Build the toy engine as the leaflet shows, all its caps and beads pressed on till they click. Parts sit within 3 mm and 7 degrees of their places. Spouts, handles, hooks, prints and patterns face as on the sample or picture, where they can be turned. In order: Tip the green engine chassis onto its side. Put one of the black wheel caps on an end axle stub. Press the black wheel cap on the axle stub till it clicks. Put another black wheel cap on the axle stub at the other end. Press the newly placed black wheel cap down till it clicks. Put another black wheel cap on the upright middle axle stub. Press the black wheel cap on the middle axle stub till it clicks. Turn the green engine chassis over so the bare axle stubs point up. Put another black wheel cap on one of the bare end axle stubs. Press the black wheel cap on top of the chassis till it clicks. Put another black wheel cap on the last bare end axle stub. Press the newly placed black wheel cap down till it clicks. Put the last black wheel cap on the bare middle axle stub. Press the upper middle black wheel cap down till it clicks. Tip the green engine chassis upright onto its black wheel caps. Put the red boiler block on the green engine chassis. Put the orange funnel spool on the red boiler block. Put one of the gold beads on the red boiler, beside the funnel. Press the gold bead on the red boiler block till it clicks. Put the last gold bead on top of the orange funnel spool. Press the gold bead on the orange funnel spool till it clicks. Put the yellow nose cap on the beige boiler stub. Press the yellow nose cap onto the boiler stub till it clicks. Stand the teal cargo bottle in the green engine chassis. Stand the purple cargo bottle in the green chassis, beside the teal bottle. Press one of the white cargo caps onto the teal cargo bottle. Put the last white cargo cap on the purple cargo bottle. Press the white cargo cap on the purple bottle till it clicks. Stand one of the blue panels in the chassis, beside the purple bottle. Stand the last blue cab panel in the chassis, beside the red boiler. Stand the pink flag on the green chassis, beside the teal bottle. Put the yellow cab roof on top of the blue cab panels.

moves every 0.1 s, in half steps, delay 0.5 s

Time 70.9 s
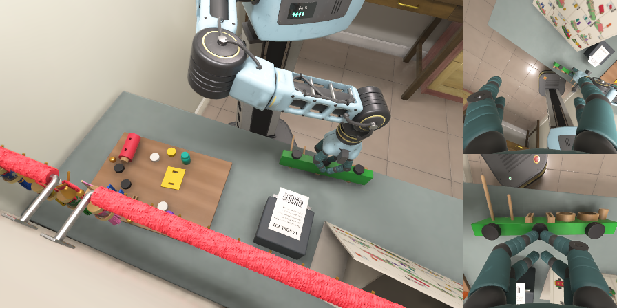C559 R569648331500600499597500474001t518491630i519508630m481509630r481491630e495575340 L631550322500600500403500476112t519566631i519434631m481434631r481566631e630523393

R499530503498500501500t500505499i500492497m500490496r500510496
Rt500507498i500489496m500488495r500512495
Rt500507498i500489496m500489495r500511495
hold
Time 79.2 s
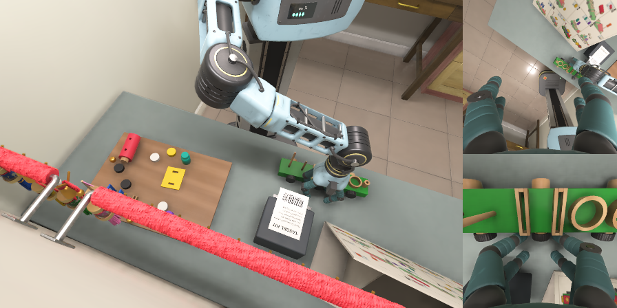C559 R566664317498600494597500474035t518474631i519525631m481526631r481474631e498582341 L631550321500600500403500476112t519566631i519434631m481434631r481566631e630523393

R515454561415496519500e589458512
R519476570413496519500
R519488576413496519500
R520496578413496519500
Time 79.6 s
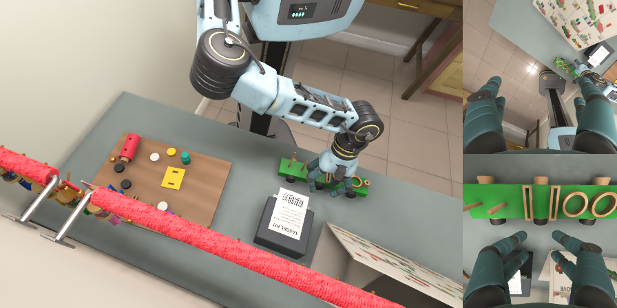C559 R566649318493595470597499476043t518470631i519529632m481530631r481470631e497571340 L631550322500600500403500476112t519566631i519434631m481434631r481566631e630523393

R520516572420496516500
R518536562431496515500
R513554544452498510500
R507560528e540580536
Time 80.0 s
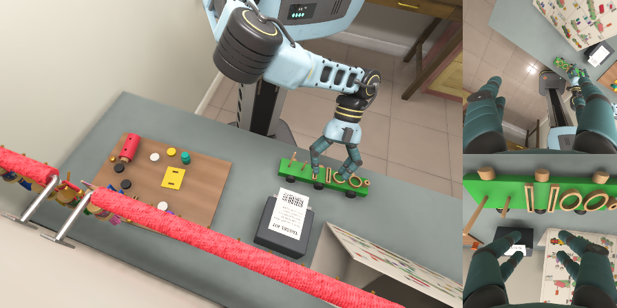C559 R568643327485571431598500479055t518464631i519536631m481536631r481464631e513567343 L631550322500600500403500476112t519566631i519434631m481434631r481566631e630524393

R501546514
hold
R497512503
hold
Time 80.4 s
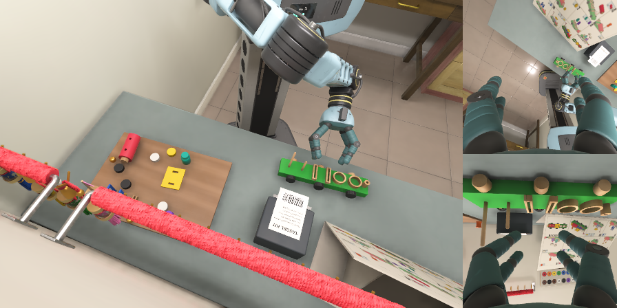C559 R571647336481538409598501480056t518464631i519536631m481536631r481464631e533577352 L631550322500600500403500476112t519566631i519434631m481434631r481566631e630524393

hold
hold
hold
hold
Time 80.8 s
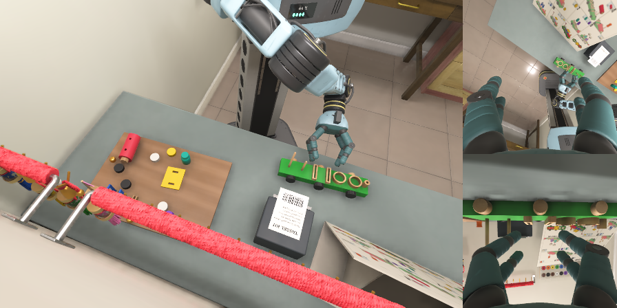C559 R571653338481533408598501480056t518464631i519536631m481536631r481464631e535584354 L631550322500600500403500476112t519566631i519434631m481434631r481566631e630524393

hold
R497510497e490518497
R497522493499500498500e484532498
R495526487
R492522486
R494514490
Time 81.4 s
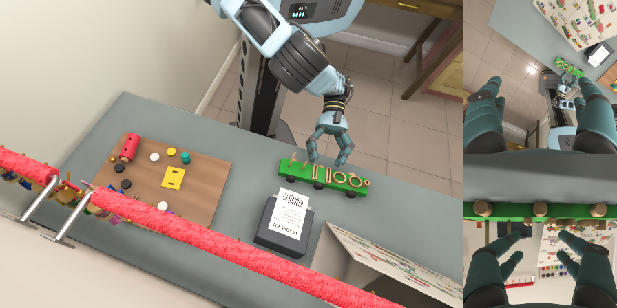C559 R571653338481534408598501480056t518464631i519536631m481536631r481464631e535584354 L631550322500600500403500476112t519566631i519434631m481434631r481566631e630524393

R495508493
hold
R497504497t500506500i500494500m500494500r500506500e490508496
R497502497t500512500i500488500m500488500r500512500e492508497
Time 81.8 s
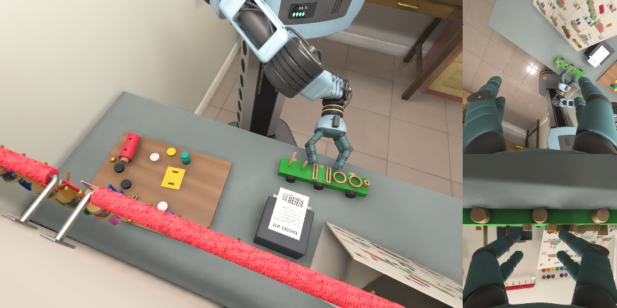C559 R571656336481533408598500480056t518464631i519536631m481536631r481464631e533588354 L631550322500600500403500476112t519566631i519434631m481434631r481566631e630523393

R497502497r500512500e492508497
Rt500502499i500494498m500495499r500505499
R497500499t500507497i500484496m500490497r500510497
R497500497t500513496i500474492m500482494r500517494
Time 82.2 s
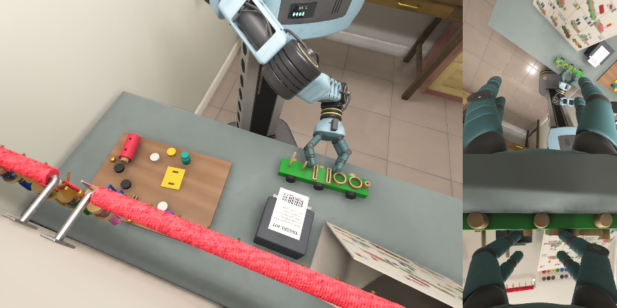C559 R571657335482534408598500481054t518465631i519535631m481536631r481464631e532589354 L631550322500600500403500476112t519566631i519434631m481434631r481566631e630523393

Rt500515496r500517494
Rt500519495i500471491m500484494r500516494
R497500499t500520495m500491497r500509497
Rm500496499
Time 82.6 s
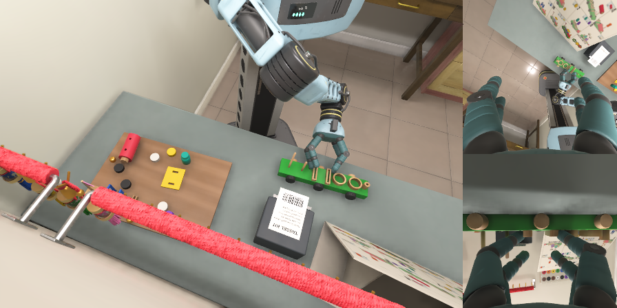C559 R571658334482534408598500480047t518469631i519532631m481525630r481475630e532590353 L631550322500600500403500476112t519566631i519434631m481434631r481566631e630524393

Rr500501500
hold
hold
R498490501510500498500
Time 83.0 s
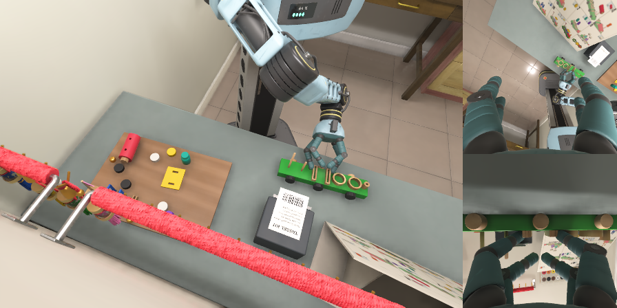C559 R570658334482534408598500480045t518470630i519531631m481507624r481493624e531590353 L631550322500600500403500476112t519566631i519434631m481434631r481566631e630524393

R497480499521500494500
R499470498535500490500
R497466499547500488500t500518496i500472492m500499500
R500464506560500483500
R501464513572500480500
R504468516579498477500
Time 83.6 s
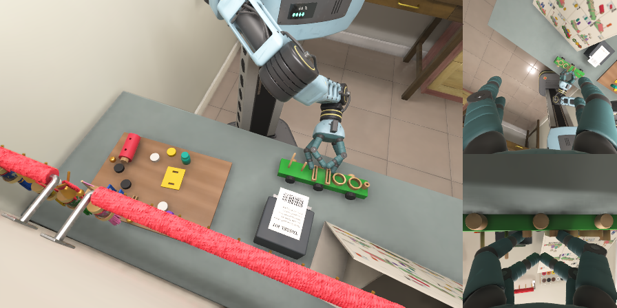C559 R570657334482538409598500480045t518470630i519531631m481507625r481493625e530589352 L631550322500600500403500476112t519566631i519434631m481434631r481566631e630524393

R503474512583498476500e389474469
R498484494585498475500e388486478
R492492475585500475500t500517496i500473492m500500499r500500501
R489500457585500475500
